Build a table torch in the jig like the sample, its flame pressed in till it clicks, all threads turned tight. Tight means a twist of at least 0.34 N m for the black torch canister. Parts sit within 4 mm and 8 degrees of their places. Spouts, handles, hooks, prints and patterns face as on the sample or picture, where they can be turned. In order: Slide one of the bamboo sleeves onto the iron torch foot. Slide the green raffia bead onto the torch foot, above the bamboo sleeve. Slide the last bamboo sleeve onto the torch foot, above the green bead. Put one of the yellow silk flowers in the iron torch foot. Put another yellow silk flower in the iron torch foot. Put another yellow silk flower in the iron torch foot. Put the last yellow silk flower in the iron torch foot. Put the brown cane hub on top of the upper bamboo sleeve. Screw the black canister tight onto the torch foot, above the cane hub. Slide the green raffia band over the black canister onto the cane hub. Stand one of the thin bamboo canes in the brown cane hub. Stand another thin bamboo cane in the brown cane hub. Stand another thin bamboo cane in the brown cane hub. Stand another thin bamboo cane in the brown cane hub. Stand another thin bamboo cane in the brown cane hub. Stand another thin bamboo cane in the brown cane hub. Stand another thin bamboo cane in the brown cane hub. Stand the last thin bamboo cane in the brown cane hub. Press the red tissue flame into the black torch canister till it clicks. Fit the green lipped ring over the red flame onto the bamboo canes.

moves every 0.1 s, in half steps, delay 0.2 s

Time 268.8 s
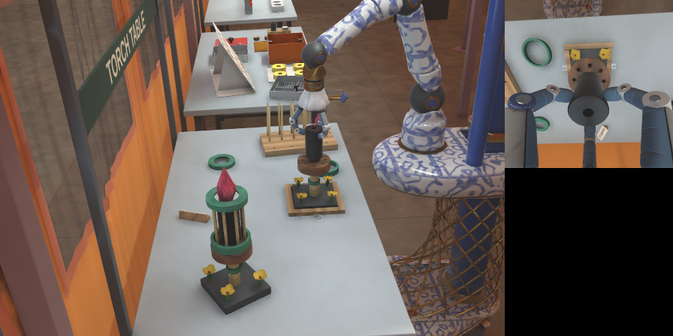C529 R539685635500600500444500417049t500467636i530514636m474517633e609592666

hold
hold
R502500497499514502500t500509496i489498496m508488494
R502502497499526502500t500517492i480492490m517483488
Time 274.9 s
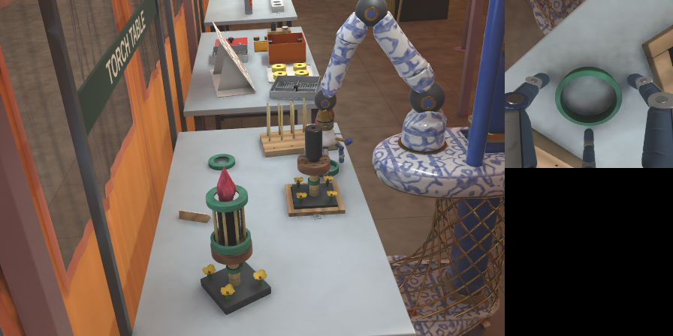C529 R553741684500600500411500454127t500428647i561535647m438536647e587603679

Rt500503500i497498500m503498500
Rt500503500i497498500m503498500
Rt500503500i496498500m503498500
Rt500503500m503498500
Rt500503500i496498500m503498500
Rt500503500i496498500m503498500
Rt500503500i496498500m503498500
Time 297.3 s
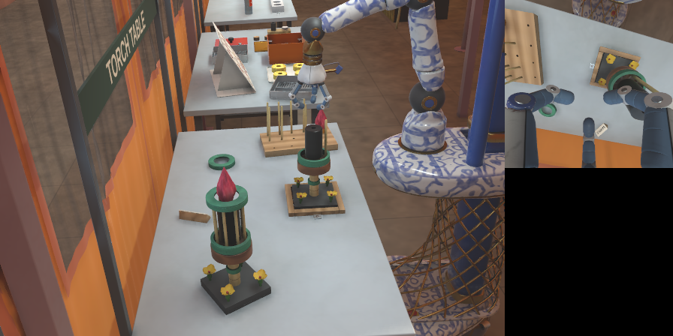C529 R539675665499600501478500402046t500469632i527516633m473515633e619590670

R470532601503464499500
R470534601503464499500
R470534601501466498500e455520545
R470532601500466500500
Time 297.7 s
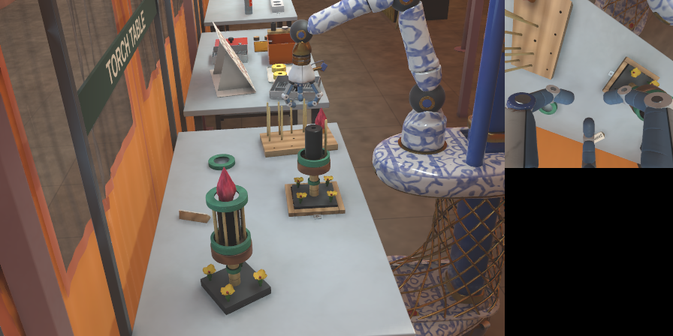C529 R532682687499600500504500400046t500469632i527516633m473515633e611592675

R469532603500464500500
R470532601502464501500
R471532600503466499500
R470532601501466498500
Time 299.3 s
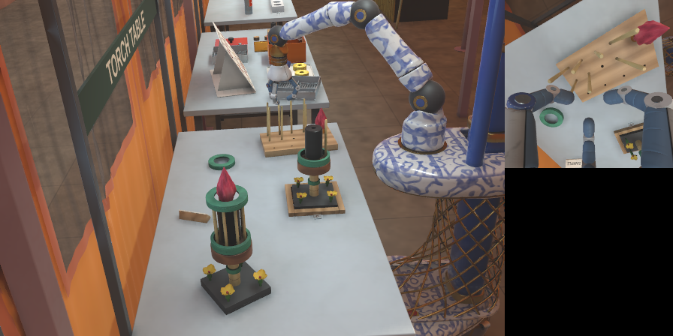C529 R517699738500600500561500421046t500469632i527516633m473515633e587611704

R506532509t500503500i496498500m505497500
R505540508t500505500i496497500m505497500
R502536504t500505500i496497500m505497500
R500526500i496498500m505497500
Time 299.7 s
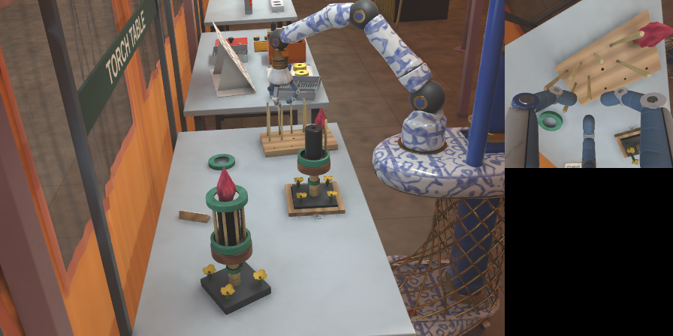C529 R518704739500600500561500421036t500473632i523513633m479512633e586612705

R501514498t500503500i496498500m505497500
Rt500503500i496498500m505497500
Rt500504500i496498500m505497500
Rt500504500i496498500m505497500
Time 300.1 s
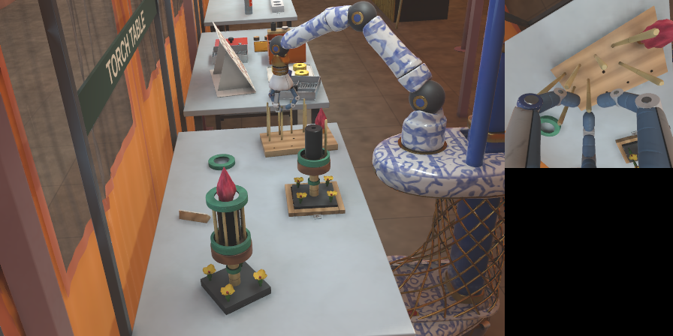C529 R518709740500600500561500421024t500478632i518510633m485509633e585614706

Rt500504500i496498500m505497500
Rt500504500i496497500m505497499
Rt500504500i496497500m505497499
Rt500505500i496497500m505497500
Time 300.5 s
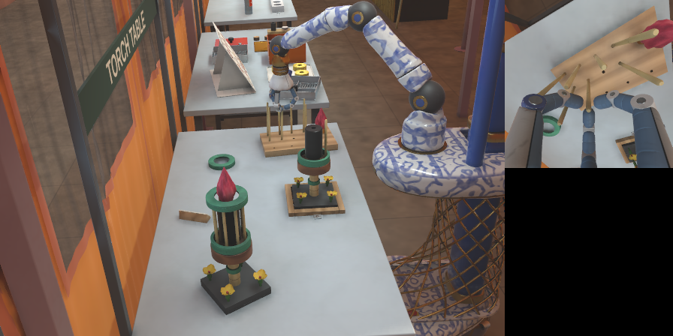C529 R518709740500600500561500421013t500483633i514508633m490506633e585614706

Rt500505500i495498500m504498500
Rt500505500i495498500
Rt500501499i497499498m502499498
R498500499t500502497i495497495m505497495
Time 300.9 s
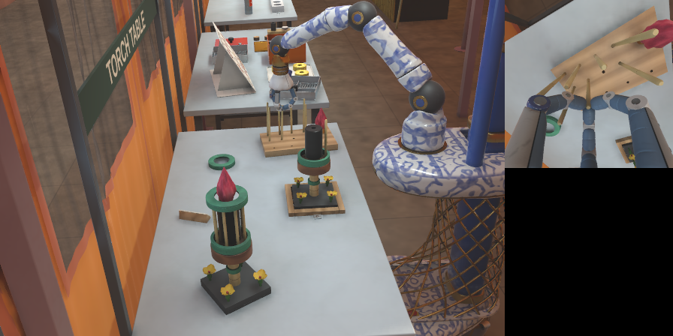C529 R518709740500600500561500421004t500488633i510506634m495503633e585614706

R496494495t500504496i493495493m508495493
R494484491m507496494
R494470491i494496495
R496456491
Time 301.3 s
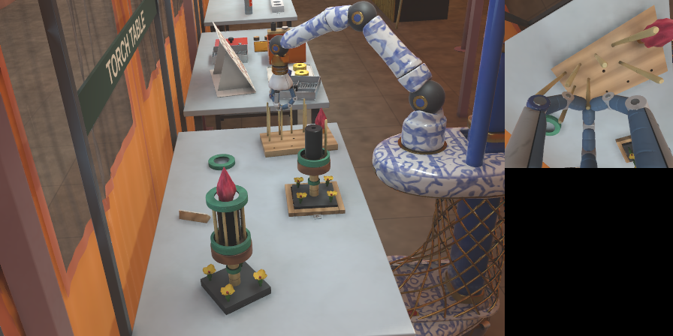C529 R517708739500600500561500421002t500488632i509505632m495502632e585614706

R502440482500498500500m506497495
R507430469500496500500i495497496m505497496
R516438444500494500500
R522450419498492499500
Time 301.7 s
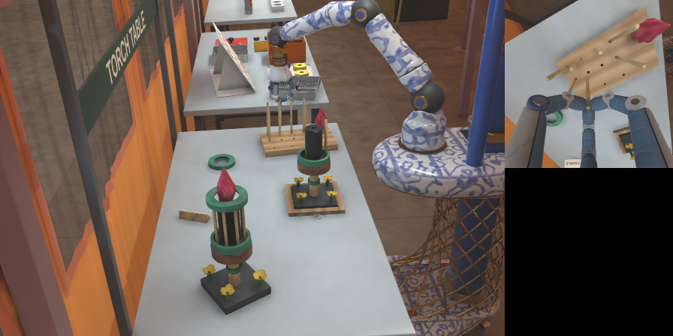C529 R517698736500600500562500421002t500488632i509505632m495502632e587611703

R524456404498492499500i494496495m506497495
R524458404500492500500
R524460404500492500500
R525460403499490497500
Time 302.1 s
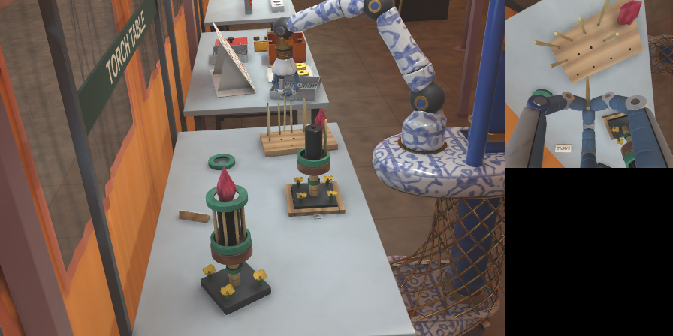C529 R521687719499600500566500425002t500488632i509505632m495502632e595602695

R525458403499490497500
R524458404498490499500
R525458403498492499500
R524460404498492499500
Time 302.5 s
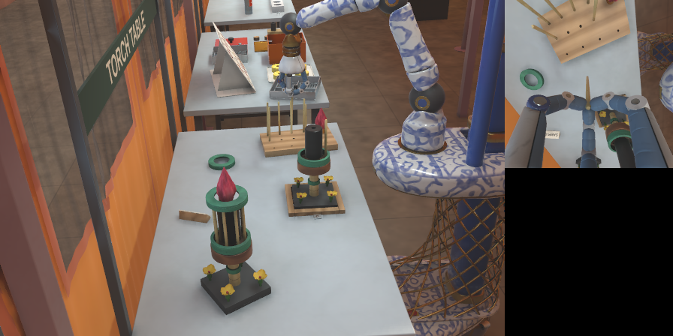C529 R527678699500600501571501430002t500488632i509505632m495502632e604595684

R524458404498490499500
R525458403498490499500
R525458403498492499500
R524460404498492499500
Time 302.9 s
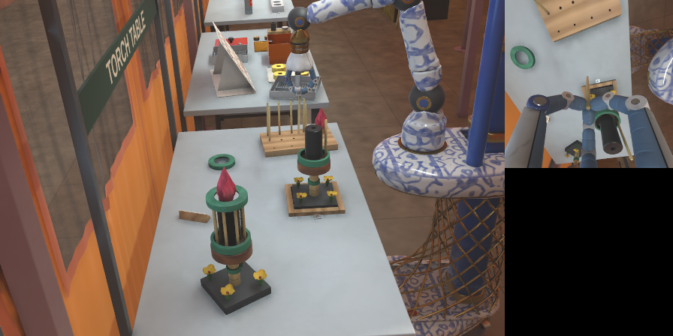C529 R532669679500600500576500435002t500488632i509505632m495502632e612592676

R524458404498490499500
R522462408500490500500
R518472417500492500500
R513486430
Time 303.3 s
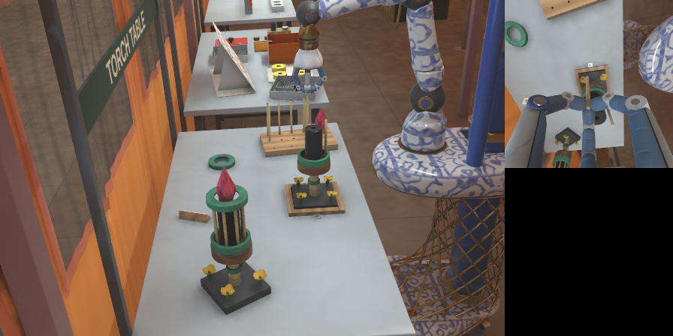C529 R538661659500600500580500440002t500488632i509505632m495502632e618590671

R505500454498498499500
R501508472
R500508488
hold
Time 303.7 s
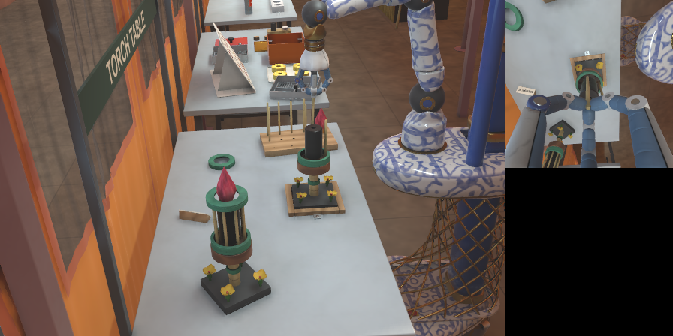C529 R540659646500600501582500442002t500488632i509505632m495502632e619590669

hold
hold
R499506497501500498500
R498514492504500498500
R497526489508500495500
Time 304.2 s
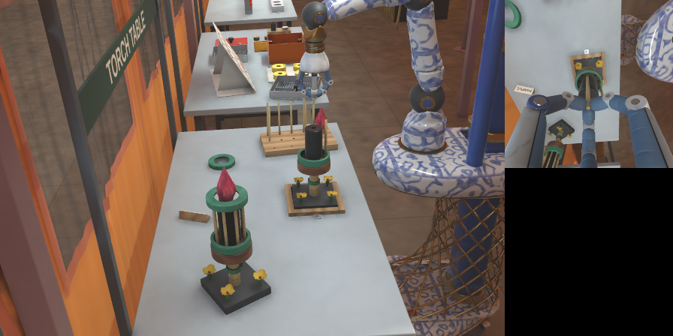C529 R540659645500600500582500442002t500488632i509505632m495502632e618590669

R497532489508500495500
R500534493
R501530498
R502524501
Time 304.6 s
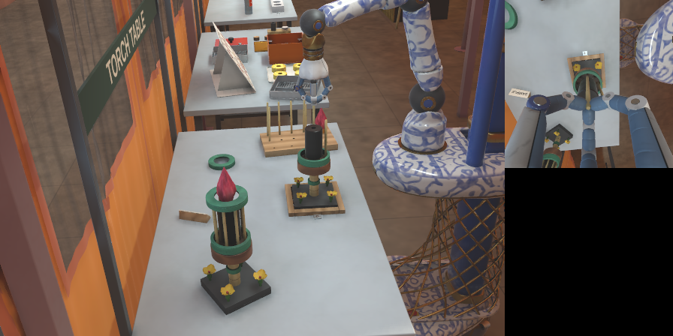C529 R540664643503600504582500442002t500488632i509505632m495502632e614591669

R501522503t500505497i494495495m506498496
R499520502
R499518502
R500516500
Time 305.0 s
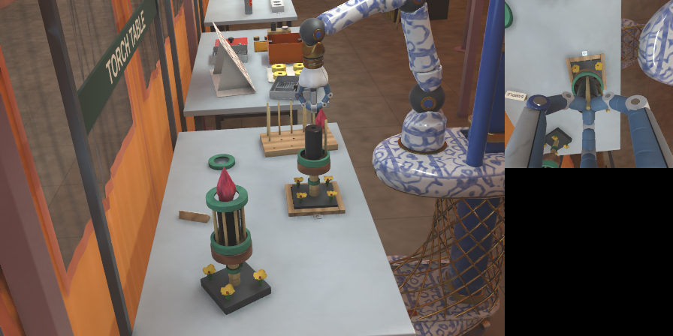C529 R540670643503600505582500442002t500488632i509505632m495502632e613591669

R500514500t500504497i495495496m504498497
Rt500503498i496496497m503498498
Rm504498498
R500502500t500504498i495496496m504498497
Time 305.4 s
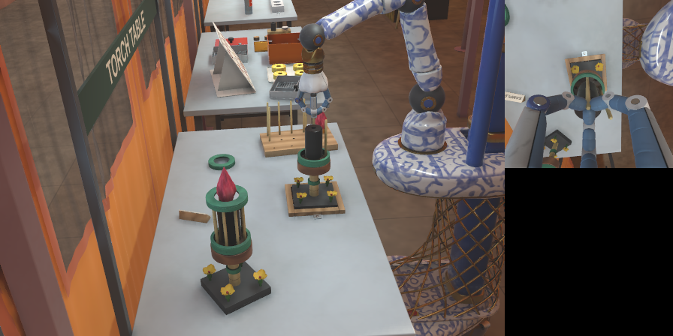C529 R540673643503600505582500442002t500488632i509505632m496503632e612591669

Rt500504497i494495495m505497496
Rt500506496i493494494m507496495
R496506500t500508494i490492491m510495492
R492512497i489492491
R492518497m510494492
R497522498
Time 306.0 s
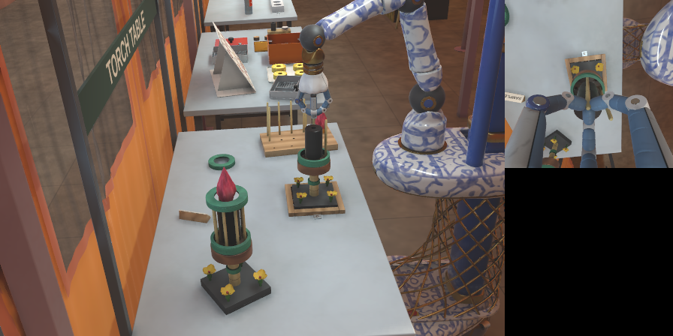C529 R540674643503600505582500442002t500488632i509505632m496502632e612591669

R498522499
R498520499
R500510500
R500504500
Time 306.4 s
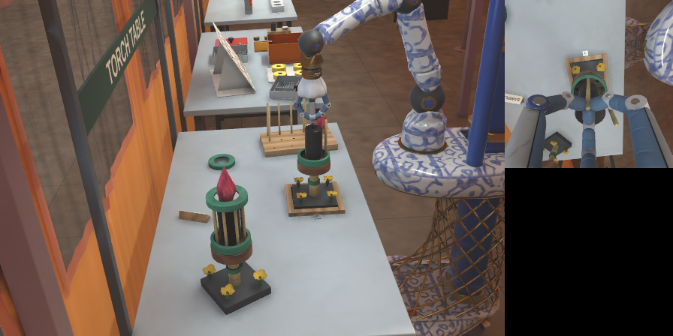C529 R539678643503600505581500442002t500488632i509505632m496502632e610592669

R500500500
R500498500
hold
Rt500506497i492495494m507497496
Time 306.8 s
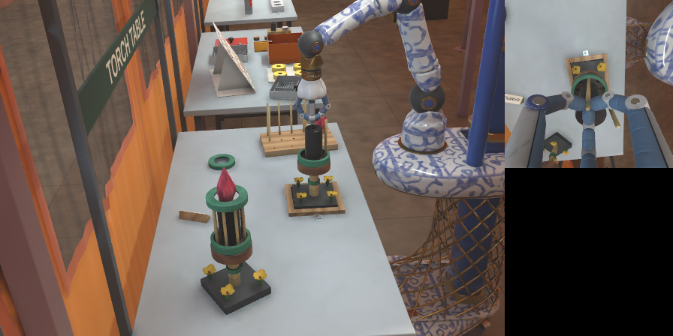C529 R539678642503600505581500442002t500488631i510504632m496502632e609592669

hold
Rm507497495
Rt500504497i494496495m505497496
Rt500501499i498498498m502499499
R500498500t500499500i501500500m499500500
Rt500499500i501501500m499501500
R500496500t500498500i502501500m498501500
Rt500497500i502501500m498501500
R500494500t500494500i505503500m494504500
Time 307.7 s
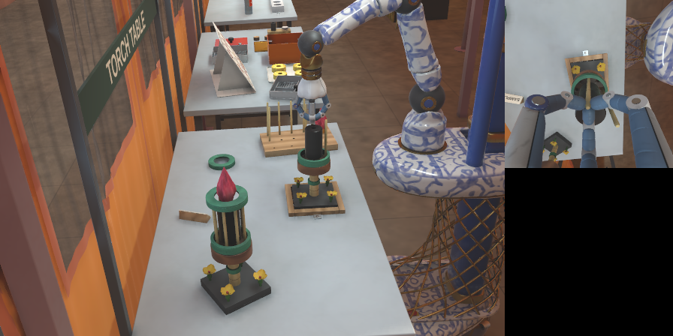C529 R539678642503600505581500442005t500486632i511505633m495503632e610592669

R500488500t500489501i509506500m486508500
R501478503t500485501i512508500m482510500
R500464514502506501500t500487502i512508500m484509501
R503456530502514501500t500493501
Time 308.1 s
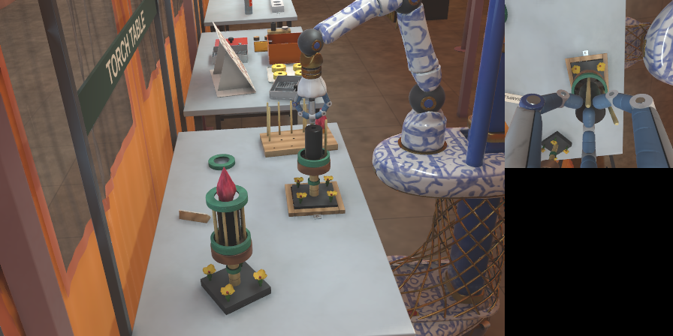C529 R539676642503600505582500442018t500480632i515508633m489506632e610592669

R503466552500524500500t500498500m495503500
R502486569499532502500t500501499
R501508578499536502500
R503520582501538503500
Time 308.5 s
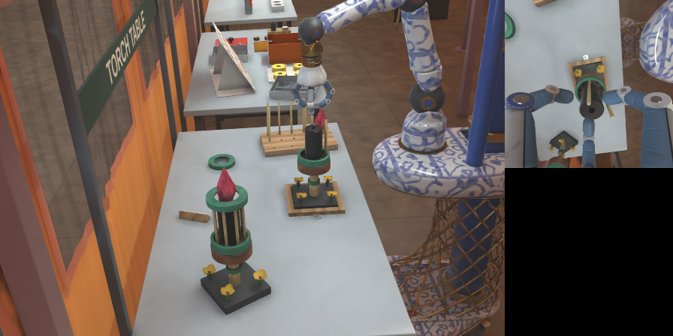C529 R539669648503600505576501435046t500467634i527515633m474515633e614591670

R503528582501540503500
R503528582501540503500
R502528584501538503500
R502528584501538503500
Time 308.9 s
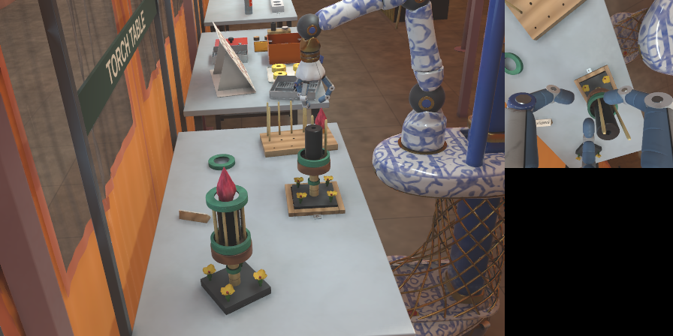C529 R539672665503600504555502417047t500469633i527516633m473515632e617590671

R503530582501538503500
R503528582502538501500
R503528582502538501500
R502528584499540502500
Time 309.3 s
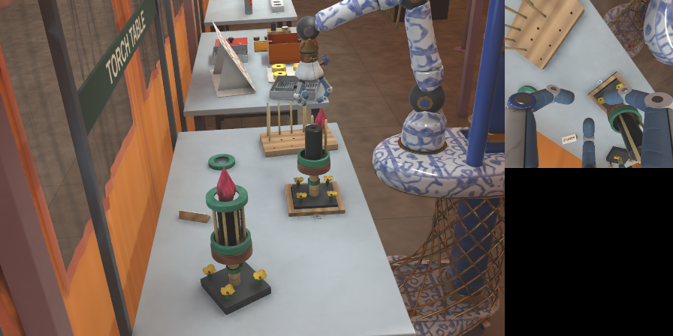C529 R540678682502600503530502404047t500469633i527516633m473516632e616590674

R501530581499540502500
R501530581501538503500
R503528582501538503500
R503528582501538503500
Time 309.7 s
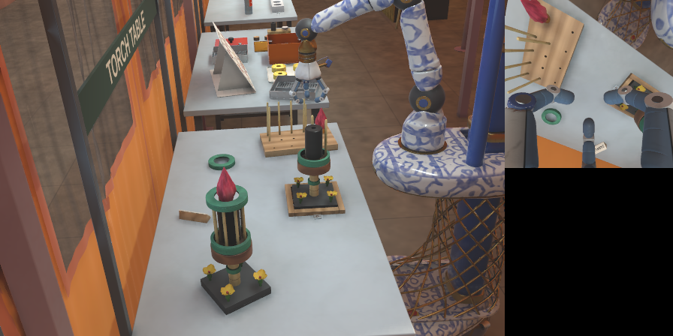C529 R540684700502600501501501400047t500469633i527516633m473516632e612592679

R501528581501538503500
R501528581501538503500
R502528584499540502500
R503528582500538500500
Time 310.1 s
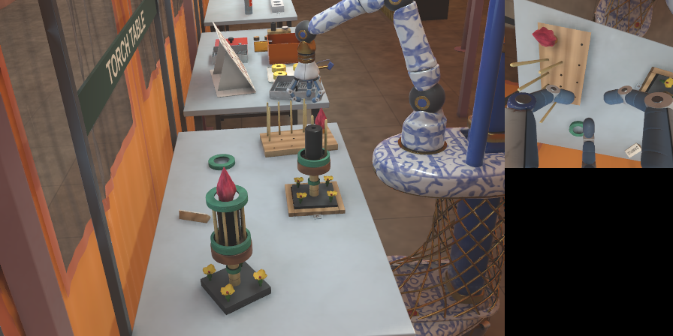C529 R540691717501600501473501404047t500469633i527516633m473516632e608594685

R503526575500536500500
R502522565501530503500
R501516548501522503500
R501510529502514501500
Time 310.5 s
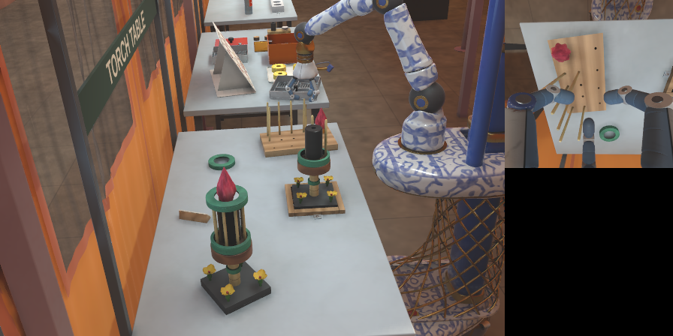C529 R540697734501600500448500415047t500469633i527516633m473516632e601598693

R500504512
R500502504500502500500
R502500501
hold
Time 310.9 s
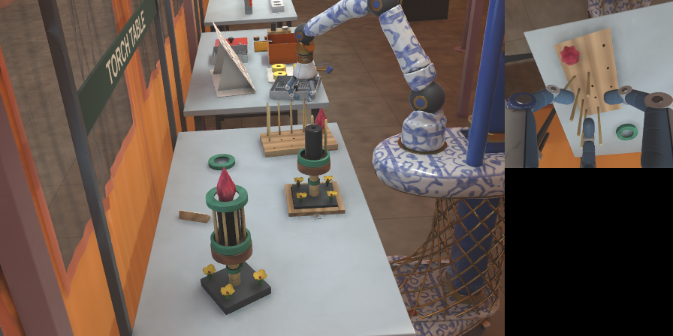C529 R540699741500600500438500421047t500469633i527516633m473516632e599601696

R500500500t500502500i498499500m502499500
R500508500t500504500i496497500m504498500
R500520500m504498500
R500532500t500504500i496497500m504498500
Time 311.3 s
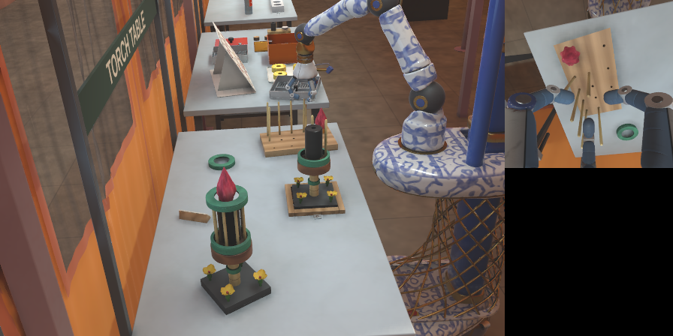C529 R541699741500600500438500421046t500469633i527516633m473515632e599601696

R500540500t500506500i496498500m504498500
R500536500i495498500m504498500
R500524500i495498500m504498500
R500512500t500503500i496498500m504498500
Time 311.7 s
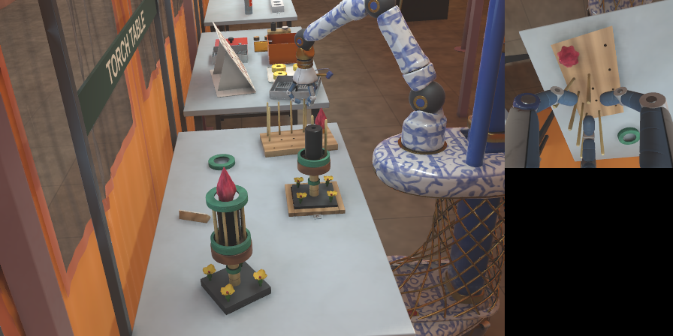C529 R541705741500600500438500421035t500475633i522512633m478513632e597602698

Rt500503500i496497500m504497500
Rt500503500i496497500m504497500
Rt500504500i496497500m504497500
Rt500504500i495498500m504498500
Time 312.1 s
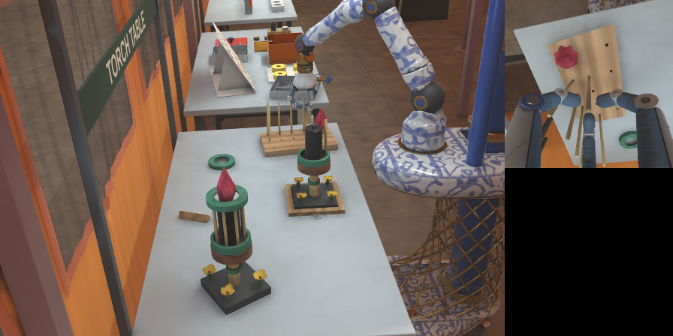C529 R541709741500600500438500421025t500479633i517510633m482510632e596603699

Rt500504500i495498500m504498500
Rt500505500i495498500m504498500
Rt500505500i496497500m504498500
Rt500505500i496497500m504498500
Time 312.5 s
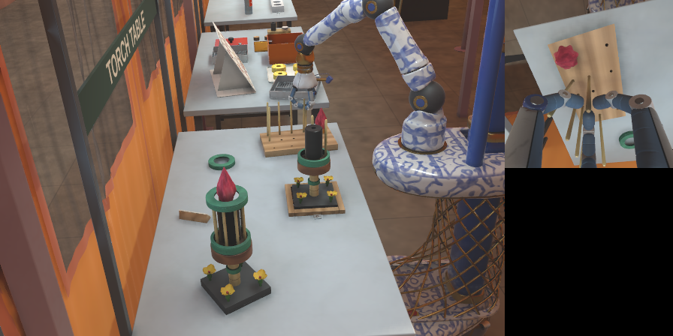C529 R541709741500600500438500421014t500484633i512507633m487507633e596603699

Rt500505500i495497500m504498500
Rt500501499i499500499m500500499
R500498500t500502498i497498497m503498498
R501492498t500504496i494496494m506496495
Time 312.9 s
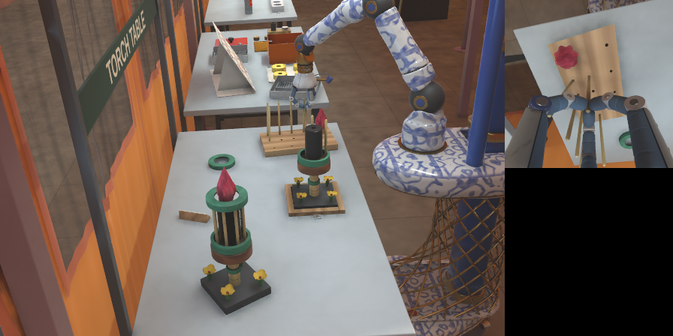C529 R541709741500600500438500421004t500489634i508505634m491506633e596603699

R501480498t500505496i493495494m508495494
R501462498i493496495m507496495
R500446496
R498432480500506500500
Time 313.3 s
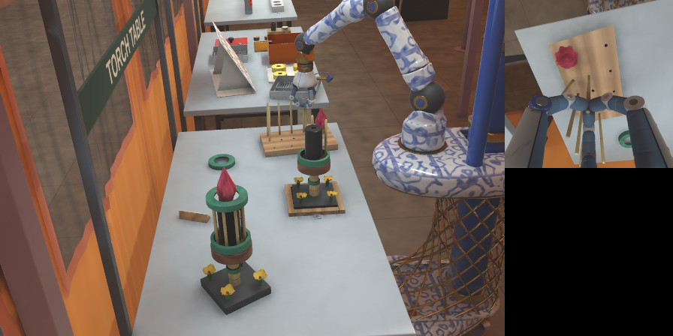C529 R541707741500600500438500421003t500490632i507504632m491505632e597602698

R498424461500514500500
R498428435500522500500
R499436419500530500500
R497440411500532500500
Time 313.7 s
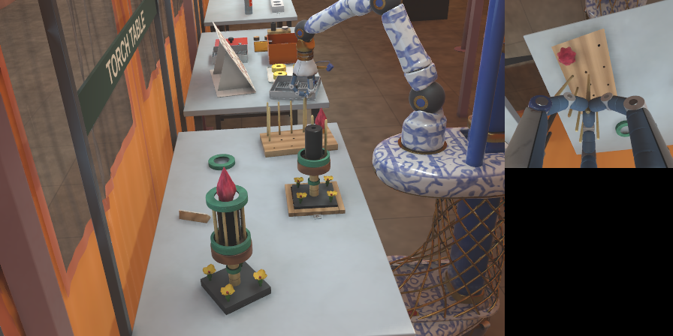C529 R540694737500600500435500424003t500490632i507504632m491505632e602598693

R498440409500532500500
R498440409498532499500
R496440408498532499500
R495440410497532501500
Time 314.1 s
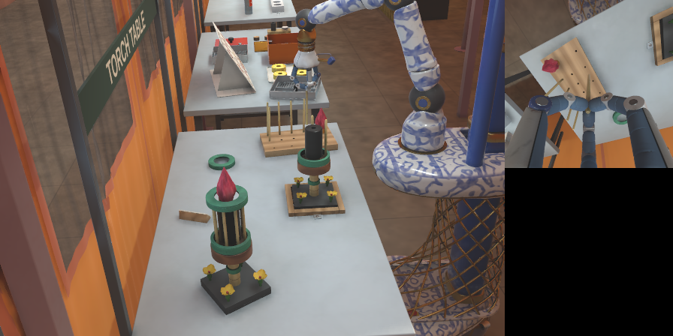C529 R540680719500600501420500440003t500490632i507504632m491505632e610593682

R496440408499532502500
R498440409500532500500
R496440408498532499500
R495440410497532501500
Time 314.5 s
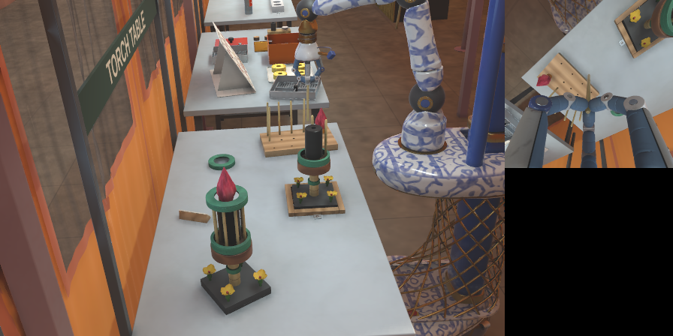C529 R540667700500600501408500461003t500490632i507504632m491505632e617590676

R495440410497532501500
R497440411497532501500
R497440411497532501500
R498440409500532500500
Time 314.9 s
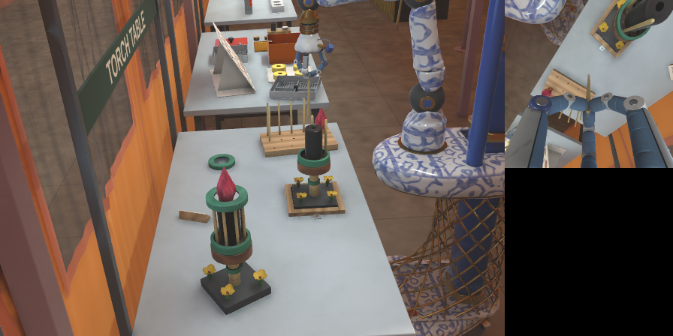C529 R539655680500600501401500483003t500490632i507504632m491505632e621590672

R498440409500532500500
R495442410497532501500
R495444410497532501500
R497456411497530501500
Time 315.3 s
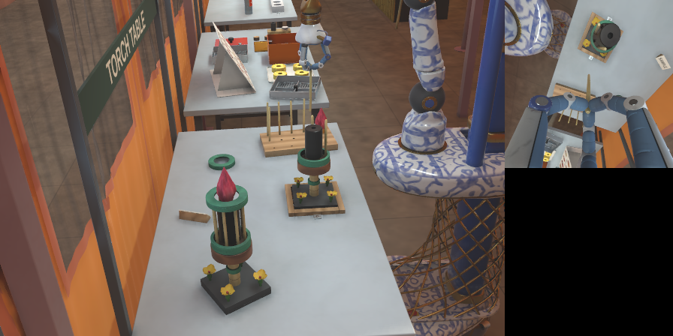C529 R539642661500600501400500506003t500490632i507504632m491505632e620590669

R496476415499530502500
R496502412499532502500
R495524410498532499500
R496536412498530499500
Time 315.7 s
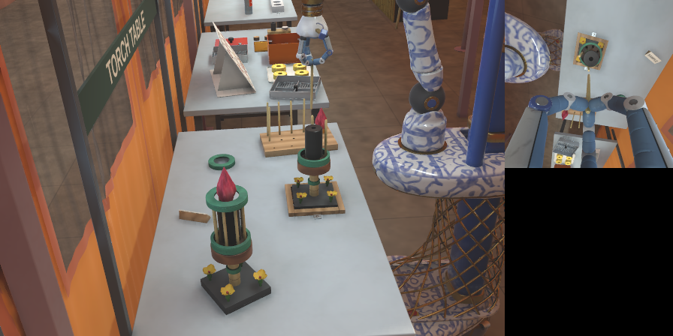C529 R538633643500600501404500528003t500490632i507504632m491505632e614591667

R495538424497526501500
R497542444499520502500
R499548460499514502500
R499562471497510501500
